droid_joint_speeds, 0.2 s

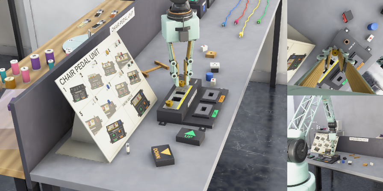R joints -14 38 109 0 33 -106, 740 170 81, 0 -1 -100, -87 -50 0, 23. Torso joints 97. Camera 274 1689 864, 33 -82 -47, -94 -35 -6

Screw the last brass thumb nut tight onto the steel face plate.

[0.00, 0.00, 0.01, 0.00, -0.01, 0.04, 1.00, 0.000]
